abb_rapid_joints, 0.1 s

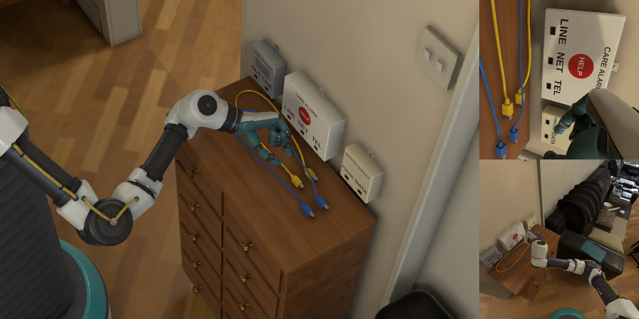R joints 8 49 103 -2 -72 -6, 457 -601 118, -7 -81 -58, 100 -5 -4, 12, tips 15 28 124, 15 66 125, 6 44 74, -10 40 66, -22 39 60. Torso joints 334. Base. Camera -473 -1175 1511, 49 36 -79, 62 -79 2
MoveAbsJ [7.8,49.4,102.6,-2.0,-72.4,-5.9], vmax, fine, tool0;
g_MoveTo 11.9;
Set_thumb [14.7,27.8,124.4];
Set_index [15.0,65.5,125.2];
Set_middle [6.4,43.8,74.5];
Set_ring [-9.7,40.5,65.8];
Set_little [-21.6,39.3,59.9];
Set_torso [333.6];
Set_base [0.0,0.0,0.0];

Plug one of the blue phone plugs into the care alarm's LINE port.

MoveAbsJ [10.2,50.0,92.0,-3.0,-68.4,0.0], vmax, fine, tool0;
g_MoveTo 11.6;
Set_thumb [14.8,27.7,124.4];
Set_index [14.8,65.3,125.8];
Set_middle [6.3,43.7,74.5];
Set_ring [-9.8,40.7,65.8];
Set_little [-21.4,39.3,60.0];
Set_base [0.0,0.1,0.0];
